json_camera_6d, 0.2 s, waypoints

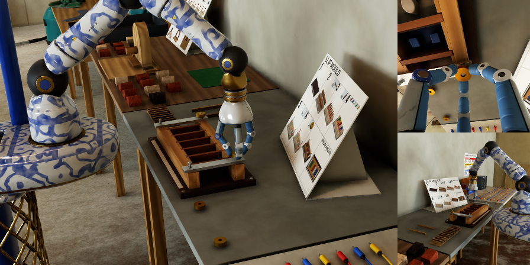R 103 52 1705, 6 93 37, 90 11 -43, 22, tips 0 -20 146, 17 8 145, -16 9 145. Base. Camera 1638, -7 -93 -37
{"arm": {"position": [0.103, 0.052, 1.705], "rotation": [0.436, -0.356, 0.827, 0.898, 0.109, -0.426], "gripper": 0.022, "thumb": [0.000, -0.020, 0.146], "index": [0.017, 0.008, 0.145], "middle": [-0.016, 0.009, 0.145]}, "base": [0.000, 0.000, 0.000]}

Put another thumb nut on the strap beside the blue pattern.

{"arm": {"position": [0.103, 0.051, 1.705], "rotation": [0.811, -0.262, 0.523, 0.581, 0.268, -0.768], "gripper": 0.007, "thumb": [0.000, 0.001, 0.135], "index": [-0.004, -0.007, 0.131], "middle": [0.002, -0.007, 0.132]}, "base": [0.000, 0.000, 0.000]}
